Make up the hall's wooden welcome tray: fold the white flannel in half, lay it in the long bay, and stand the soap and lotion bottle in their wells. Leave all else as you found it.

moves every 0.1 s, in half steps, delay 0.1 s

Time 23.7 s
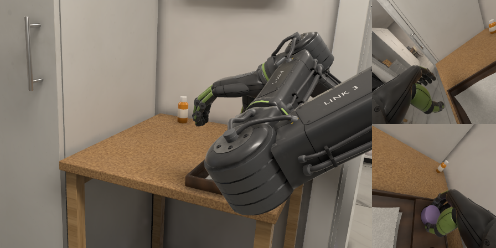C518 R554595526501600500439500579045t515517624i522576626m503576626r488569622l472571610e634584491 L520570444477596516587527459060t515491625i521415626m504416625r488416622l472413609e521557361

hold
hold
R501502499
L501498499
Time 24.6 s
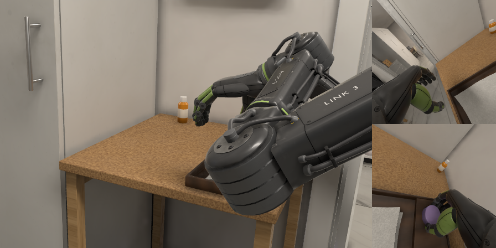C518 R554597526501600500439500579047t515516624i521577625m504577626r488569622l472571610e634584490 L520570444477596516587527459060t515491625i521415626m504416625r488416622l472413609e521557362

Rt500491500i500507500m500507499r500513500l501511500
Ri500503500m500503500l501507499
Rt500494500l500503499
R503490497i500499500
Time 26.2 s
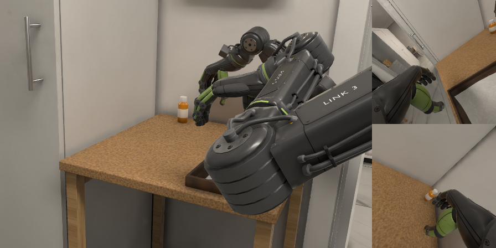C518 R524579556494599511431488571059t515510624i521584625m504584625r487584622l472586609e607567507 L520570444477596516587527459060t515491625i521415626m504416625r488416622l472413609e521557362

R428500569511492508500
R435502562510494507500
R446502548508496506500
R466498531507496504500
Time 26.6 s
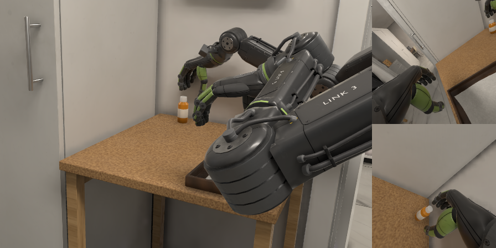C518 R510578570489598516428481566059t515510624i521584625m504584625r487584622l472586609e594556510 L520570444477596516587527459060t515491625i521415626m504416625r488416622l472413609e521557362

R486498511
hold
hold
hold
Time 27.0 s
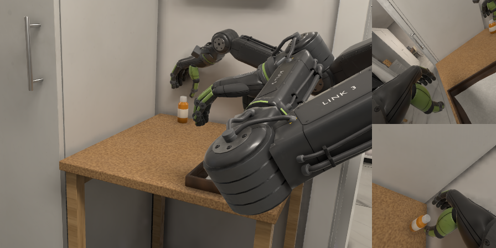C518 R503579576487597519427478564059t515510624i521584625m504584625r487584622l472586609e590551510 L520570444477596516587527459060t515491625i521415626m504416625r488416622l472413609e521557362

hold
hold
R499498496
hold
hold
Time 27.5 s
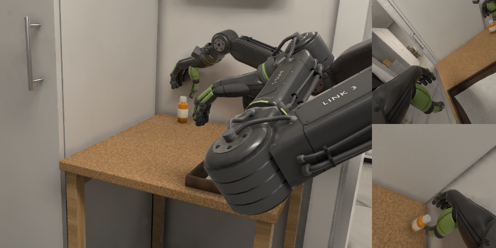C518 R503579576487597519427477564059t515510624i521584625m504584625r487584622l472586609e590551510 L520570444477596516587527459060t515491625i521415626m504416625r488416622l472413609e521557362

hold
R503516497i500499500m500499500
R504536499
R504548499
R501546499
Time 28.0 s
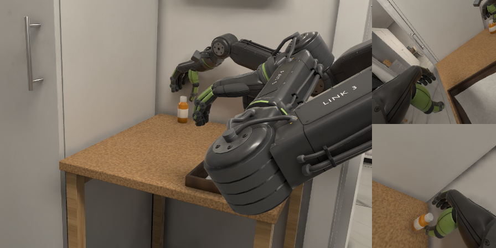C518 R503583576487597519427477564059t515510624i521583625m504583625r487584622l472586609e591552509 L520570444477596516587527459060t515491625i521415626m504416625r488416622l472413609e521557362

R501544496
R501536496
R503520497
hold
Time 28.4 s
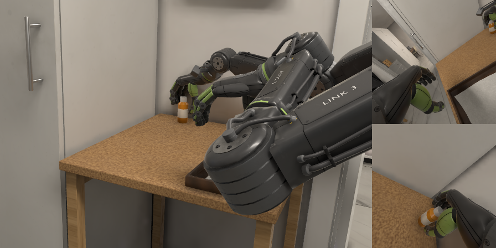C518 R503593576487597519427477564059t515510624i521583625m504583625r487584622l472586609e591554508 L520570444477596516587527459060t515491625i521415626m504416625r488416622l472413609e521557362

hold
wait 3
R501494499
hold
hold
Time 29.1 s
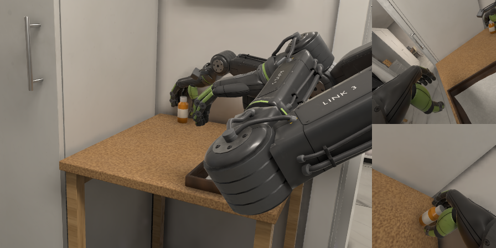C518 R504594576487597519427477564059t515510624i521583625m504583625r487584622l472586609e591554508 L520570444477596516587527459060t515491625i521415626m504416625r488416622l472413609e521557362

hold
Rt500505500i500495500m500495500r500495500l500494500
hold
Rt500505500i500495500m500495500r500495500l500494500
Rt500504500i500495500m500495500r500495500l500494500
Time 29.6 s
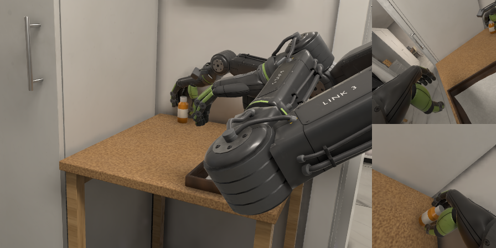C518 R504594576487597519427477564050t515514624i521579625m504579625r488580622l472580609e591554508 L520570444477596516587527459060t515491625i521415626m504416625r488416622l472413609e521557362

Rt500504500i500495500m500495500r500495500l500494500
Rt500504500i500495500m500495500r500495500l500494500
Rt500504500i500495500m500495500r500495500l500494500
Rt500504500i500495500m500495500r500494500l500494500
